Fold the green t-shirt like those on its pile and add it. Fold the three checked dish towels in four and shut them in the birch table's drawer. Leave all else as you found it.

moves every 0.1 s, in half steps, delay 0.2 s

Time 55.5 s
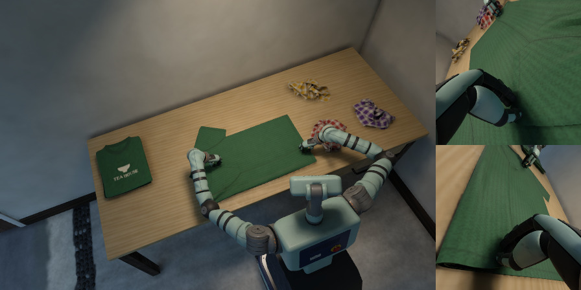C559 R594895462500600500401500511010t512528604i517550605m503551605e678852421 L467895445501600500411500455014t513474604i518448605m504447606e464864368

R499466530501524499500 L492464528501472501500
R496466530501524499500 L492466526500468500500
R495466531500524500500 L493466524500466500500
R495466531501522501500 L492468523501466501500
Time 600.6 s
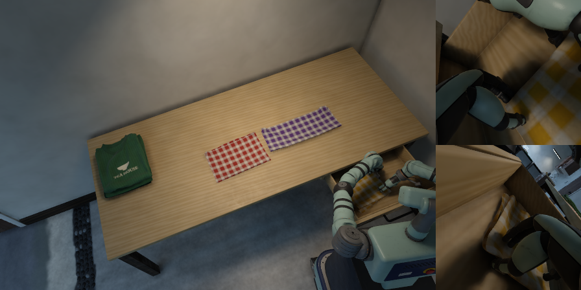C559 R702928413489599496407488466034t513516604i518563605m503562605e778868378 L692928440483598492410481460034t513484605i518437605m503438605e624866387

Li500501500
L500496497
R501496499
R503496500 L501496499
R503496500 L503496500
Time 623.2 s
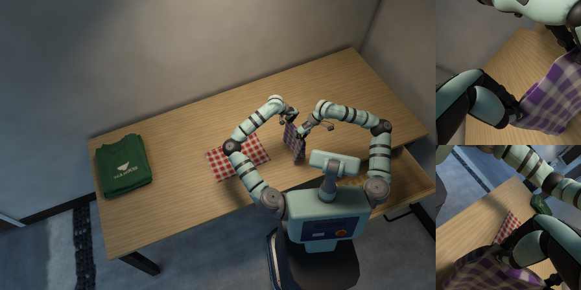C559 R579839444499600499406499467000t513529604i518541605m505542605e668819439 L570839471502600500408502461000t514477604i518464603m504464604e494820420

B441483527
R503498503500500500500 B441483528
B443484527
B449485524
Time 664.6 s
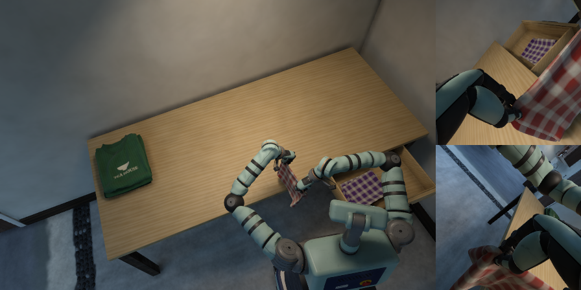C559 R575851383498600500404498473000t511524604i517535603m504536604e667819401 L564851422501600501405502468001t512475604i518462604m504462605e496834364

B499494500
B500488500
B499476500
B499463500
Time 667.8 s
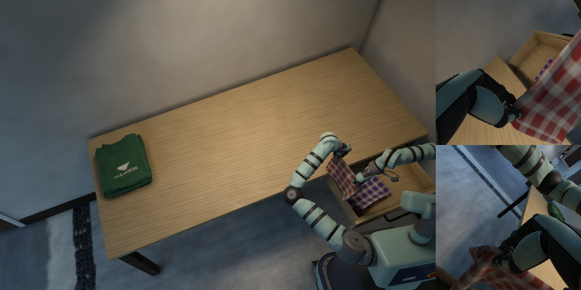C559 R638851390498600500404498473000t511524604i517535603m504536604e731819408 L627851429502600501405502468001t512475604i518462604m504462605e560833371

hold
hold
hold
hold
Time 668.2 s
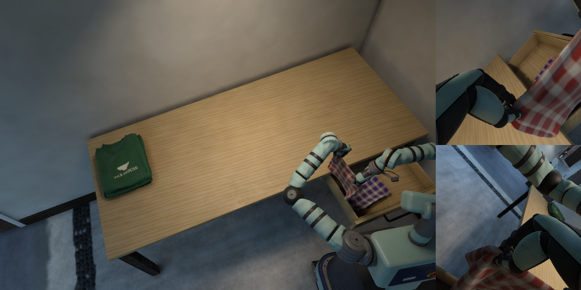C559 R638851390498600500404498473000t511524604i517535603m504536604e731819408 L627851429502600501405502468001t512475604i518462604m504462605e560833371

hold
hold
hold
hold
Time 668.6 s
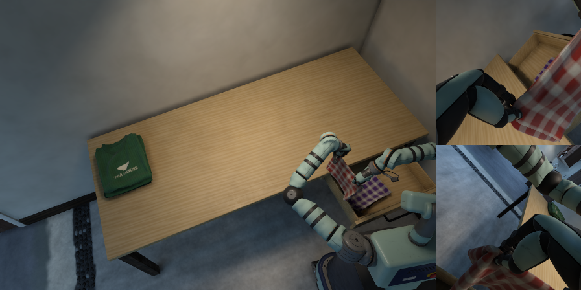C559 R638851390498600500404498473000t511524604i517535603m504536604e731819408 L627851429502600501405502468001t512475604i518462604m504462605e560833371

hold
hold
hold
hold
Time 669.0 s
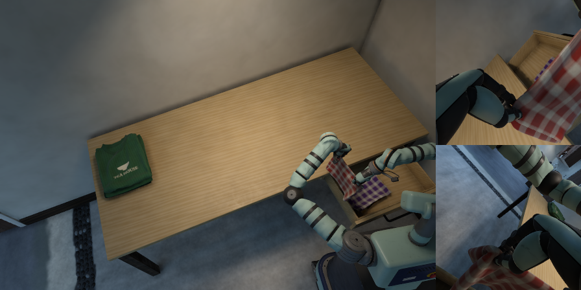C559 R638851390498600500404498473000t511524604i517535603m504536604e731819408 L627851429502600501405502468001t512475604i518462604m504462605e560833371

hold
hold
hold
hold
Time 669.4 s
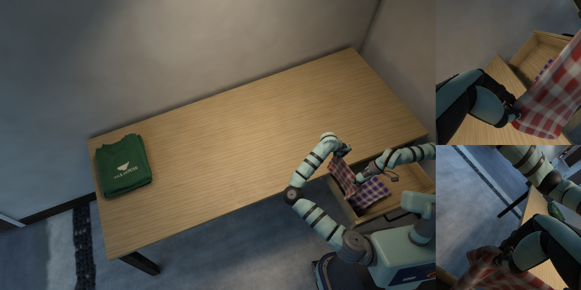C559 R638851390498600500404498473000t511524604i517535603m504536604e731819408 L627851429502600501405502468001t512475604i518462604m504462605e560833371

hold
hold
hold
hold
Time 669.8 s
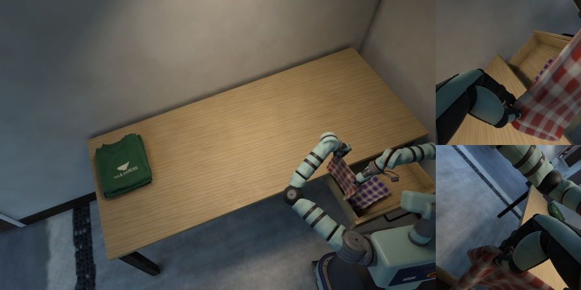C559 R638851390498600500404498473000t511524604i517535603m504536604e731819408 L627851429502600501405502468001t512475604i518462604m504462605e560833371

hold
hold
R487504479 L487504479
R471512461 L473512462500502500500
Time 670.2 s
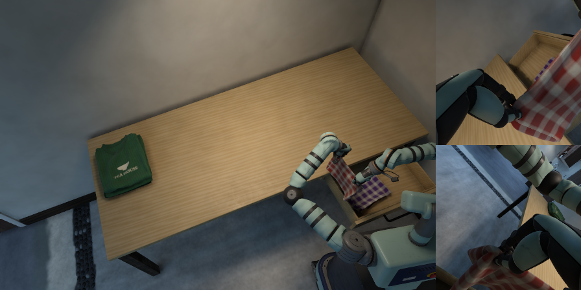C559 R638851390498600500404498473000t511524604i517535603m504536604e731819408 L627851429502600501405502468001t512475604i518462604m504462605e560833371

R464516454500502500500 L467514456
R467516456 L469516458
R473518462 L474518463
R479520468 L481520468499502501500
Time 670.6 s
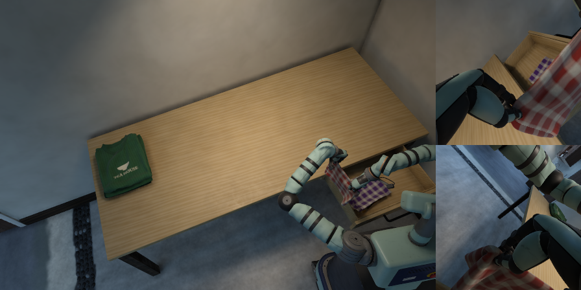C559 R631855382498600499404498474000t511524604i517535603m504536604e723819409 L620855421502600501405502468001t512475604i518462604m504462605e552836363

R483520472500502500500 L484522473
R489522475 L487522476500502500500
R490524476 L490524476
R491528477 L490528479
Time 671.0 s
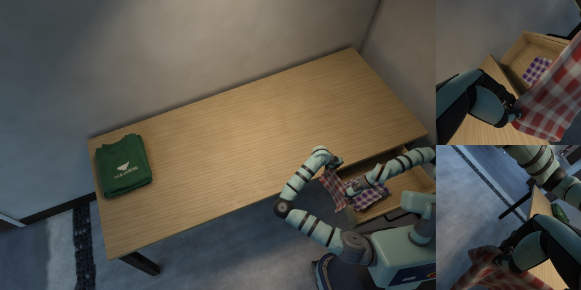C559 R626860376499600499403499475000t511524604i517535603m504536604e717820408 L616860415502600501405502469001t512475604i518462604m504462605e547838357

R493530482 L493530482
R496530484 L496530484
R498530487 L497530489
R500530492 L500528492
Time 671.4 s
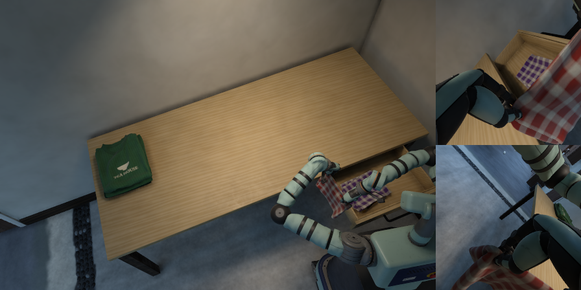C559 R624867372499600499403499475000t511524604i517535603m504536604e714824408 L614867411502600501405502469001t512475604i518462604m504462605e545841352

R501528496 L501526496
R503526497 L503526497
R503524497 L501526499
R504524499 L503524500
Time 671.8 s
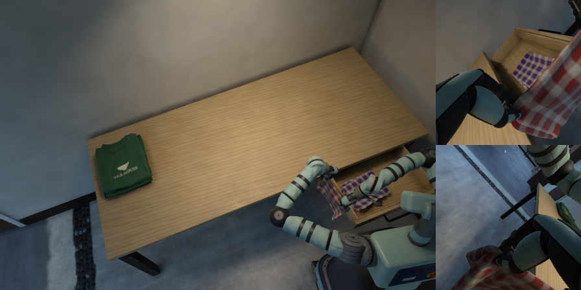C559 R624874371499600499403499475000t511524604i517535603m504536604e713829409 L614874410502600501405502470001t512475604i518462604m504462605e544845350

R504522499 L504522499
R506520500 L506518500
R510518501 L511516503
R518516504 L518516504
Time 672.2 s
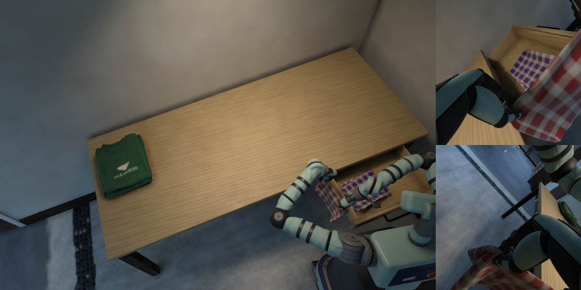C559 R624880371499600499403499475000t511524604i517535603m504536604e713833409 L614880410502600501405502470001t512475604i518462604m504462605e545848350

R527514507 L526514508
R534514511 L534512511
R540512514 L540512514
R543512514 L543512514
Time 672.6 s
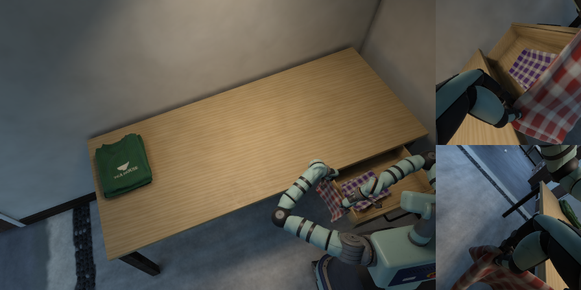C559 R629884373499600499403498475000t511524604i517535603m504536604e719836409 L619884412502600501405502470001t512475604i518462604m504462605e548852354

R545512514 L545510514
R544510512 L543510514
R527506507 L527504507
L510500501
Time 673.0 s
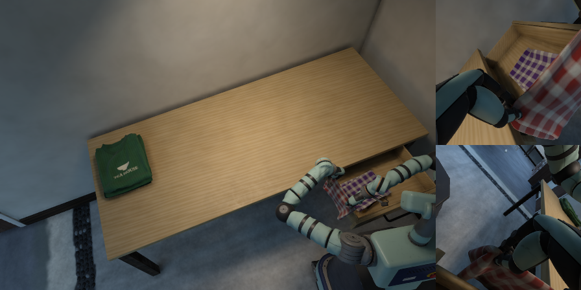C559 R638887377498600500403498474000t511524604i517535603m504536604e729838409 L628887416502600501405502470001t512475604i518462604m504462605e553855360

hold
R500496497
hold
hold
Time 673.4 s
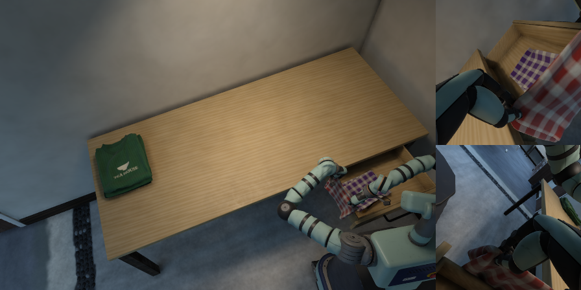C559 R639887377499600499403499475000t511524604i517535603m504536604e730838409 L629887416502600501405502470001t512475604i518462604m504462605e554855361

R517506506 L517506503
R533514510 L533514510499500501500
R540518511500500503500 L540516514499500504500
R538518512 L540518514
